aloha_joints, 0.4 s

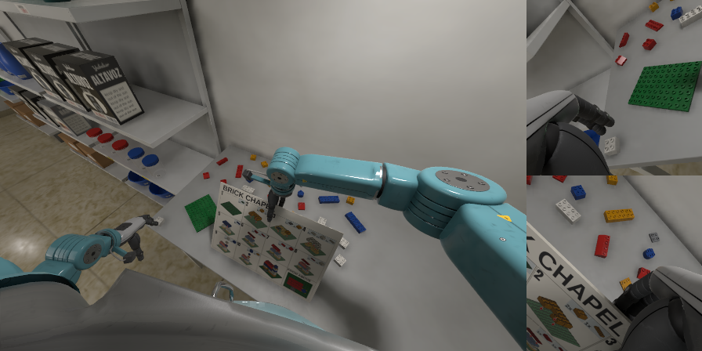R joints 77 2 -96 83 -112 82 -86, 386 60 234, -49 10 -87, 85 -16 -50, 33, tips 16 22 124, 21 70 125, 4 71 125. L joints -44 25 30 123 32 -50 11, 231 458 152, -1 0 -100, -96 -29 1, 96, tips 15 12 123, 21 -106 124, 4 -106 125. Torso joints 449. Base. Head 14 49. Camera 105 20 743, 64 17 -75, 25 -97 0
[-0.775, 0.444, 0.531, 2.144, 0.565, -0.872, 0.187, 1.00, 0.015, 0.012, 0.123, 0.021, -0.106, 0.124, 0.004, -0.106, 0.125, 1.340, 0.041, -1.684, 1.444, -1.954, 1.423, -1.497, 0.34, 0.016, 0.022, 0.124, 0.021, 0.070, 0.125, 0.004, 0.071, 0.125, 0.449, 0.000, 0.000, 0.000, 0.252, 0.849]

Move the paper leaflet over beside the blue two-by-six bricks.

[-0.775, 0.444, 0.531, 2.144, 0.565, -0.872, 0.187, 1.00, 0.015, 0.012, 0.123, 0.021, -0.106, 0.124, 0.004, -0.106, 0.125, 1.340, 0.041, -1.684, 1.444, -1.954, 1.423, -1.497, 0.23, 0.015, 0.027, 0.124, 0.021, 0.063, 0.125, 0.004, 0.064, 0.125, 0.449, 0.000, 0.000, 0.000, 0.251, 0.849]
